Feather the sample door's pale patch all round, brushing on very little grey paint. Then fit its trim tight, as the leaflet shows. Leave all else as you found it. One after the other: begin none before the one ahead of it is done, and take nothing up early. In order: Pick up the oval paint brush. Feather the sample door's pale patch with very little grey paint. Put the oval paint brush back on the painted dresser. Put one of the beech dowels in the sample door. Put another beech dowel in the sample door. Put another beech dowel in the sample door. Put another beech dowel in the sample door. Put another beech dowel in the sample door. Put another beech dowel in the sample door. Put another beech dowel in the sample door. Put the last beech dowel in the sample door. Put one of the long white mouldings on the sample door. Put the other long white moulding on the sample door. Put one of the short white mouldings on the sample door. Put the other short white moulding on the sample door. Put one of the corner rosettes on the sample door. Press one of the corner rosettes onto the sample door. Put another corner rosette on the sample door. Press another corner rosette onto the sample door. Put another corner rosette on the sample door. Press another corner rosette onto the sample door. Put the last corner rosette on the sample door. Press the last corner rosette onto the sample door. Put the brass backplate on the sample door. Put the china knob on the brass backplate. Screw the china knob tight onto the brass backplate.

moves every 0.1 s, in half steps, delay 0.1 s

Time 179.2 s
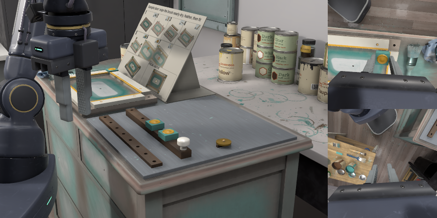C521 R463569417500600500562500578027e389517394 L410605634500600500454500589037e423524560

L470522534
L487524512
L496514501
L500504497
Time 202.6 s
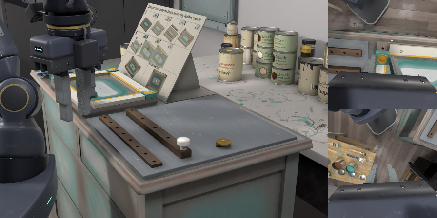C521 R463569417500600500562500578027e389517394 L441610567500600500455500589037e372522544

L492516496
L499514498
L500512500
L498510501
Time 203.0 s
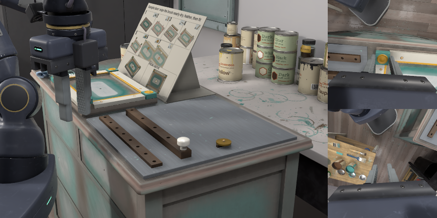C521 R463569417500600500562500578027e389517394 L439614566500600500454500589037e372522544

L497510500
L499508498
L499508498
hold
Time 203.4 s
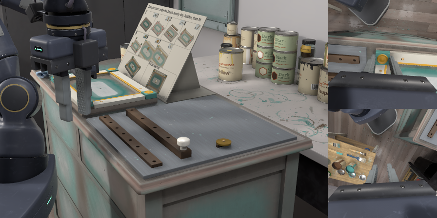C521 R463569417500600500562500578027e389517394 L440616566500600500454500589037e373521544

hold
hold
L497500500500500500514
L497500500500500500508
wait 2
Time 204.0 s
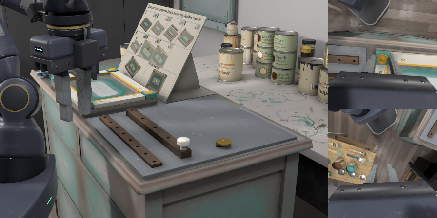C521 R463569417500600500562500578027e389517394 L439616566500600500454500589037e373521544

hold
L500498500
L500492500
L500484500
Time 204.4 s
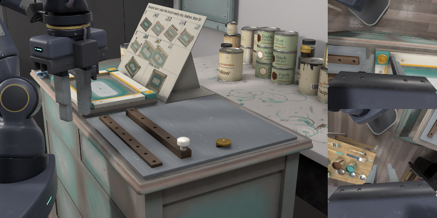C521 R463569417500600500562500578027e389517394 L439616566500600500454500589045e373521544

L499482498
hold
hold
hold
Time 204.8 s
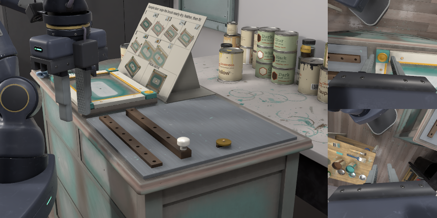C521 R463569417500600500562500578027e389517394 L439614566500600500454500589045e372522543

L498500501500500500460
L498500501500500500460
L500498500500500500460
L499498498500500500460
L499500498500500500473
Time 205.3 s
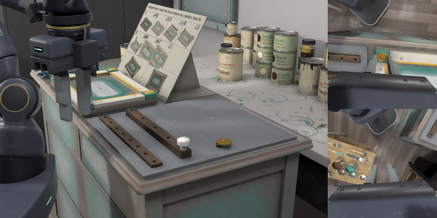C521 R463569417500600500562500578027e389517394 L439614566500600500454500589013e372522543

hold
hold
hold
L498502501
L498508501
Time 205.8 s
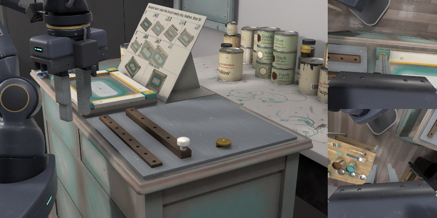C521 R463569417500600500562500578027e389517394 L439614566500600500454500589000e372522543

L500512500
L500514500
L499512498
hold
